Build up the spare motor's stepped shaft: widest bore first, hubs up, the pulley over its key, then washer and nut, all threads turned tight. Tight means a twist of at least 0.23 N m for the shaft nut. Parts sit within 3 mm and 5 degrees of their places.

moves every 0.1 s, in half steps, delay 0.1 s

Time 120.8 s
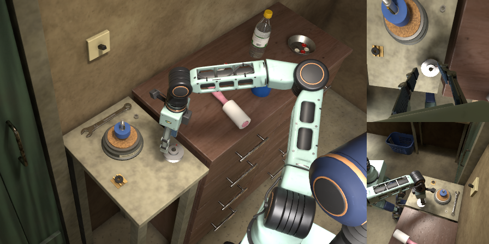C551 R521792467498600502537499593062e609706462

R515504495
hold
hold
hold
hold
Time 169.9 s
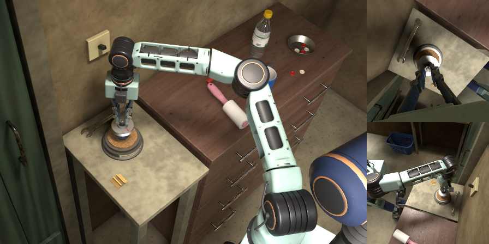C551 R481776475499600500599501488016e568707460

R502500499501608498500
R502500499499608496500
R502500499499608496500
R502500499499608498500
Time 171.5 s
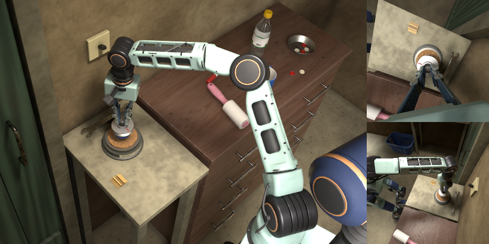C551 R481776475499600500403499524016e564690449

R502502499499572498500e499504502
R502500499499554498500
R502500501499540498500
R502500499499528498500
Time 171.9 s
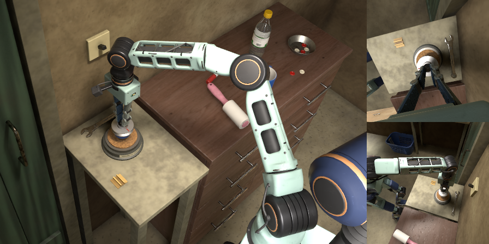C551 R481777475499600500430500571016e563690449

R502500499499518498500
R502500499500510500500
hold
hold
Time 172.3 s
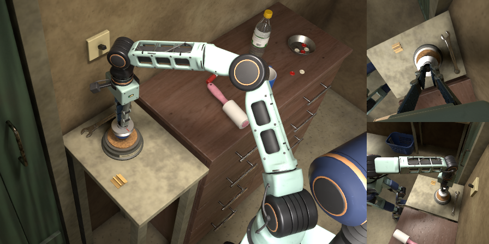C551 R481777475499600500441500580016e563690448

R502500499499502498524
R502500499499500498500
R500500500500500500500
R498498501
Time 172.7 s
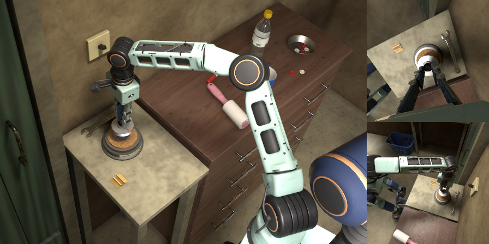C551 R481776475500600500441500581028e563690448

R500478500
R503454497502500501500
R510446491510500512500
R516450485516500520500
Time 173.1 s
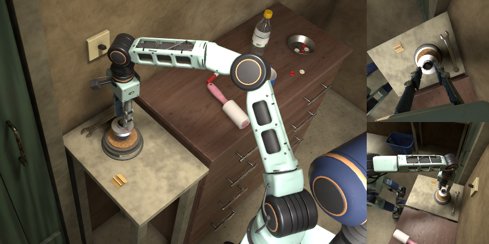C551 R481772475499600501441499581040e564687447

R525456480520500525500
R529462477520500525500
R532468474520500525500
R533472471520500525500
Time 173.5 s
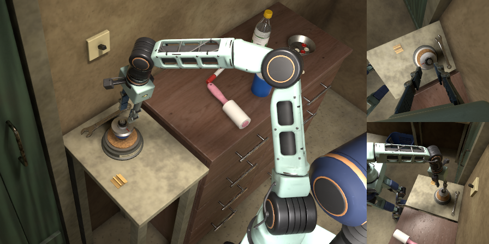C551 R486762471482597515443477579040e580672437

R535478471519500523500
R533482471519500523500
R526486476514500519500
R520490482510500514500
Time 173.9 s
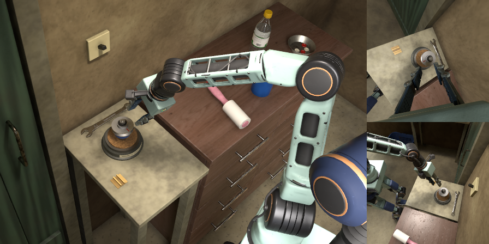C551 R494757465464589530450455574040e593658416

R510496493
hold
hold
hold
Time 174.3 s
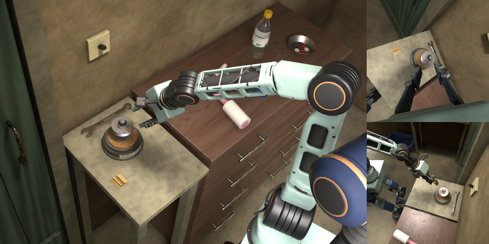C551 R497756462459585534453448571040e595655406

hold
hold
hold
hold
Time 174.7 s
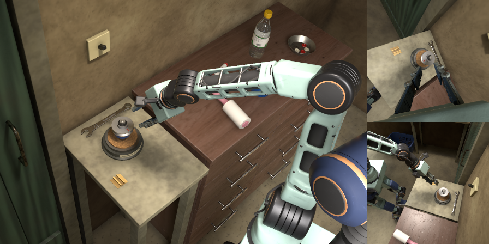C551 R496756462459585534453449572040e595655407

hold
hold
hold
hold
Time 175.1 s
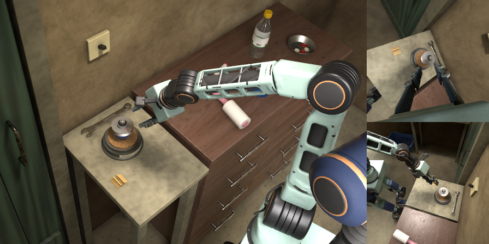C551 R496756462459585534453449572040e595655407

done
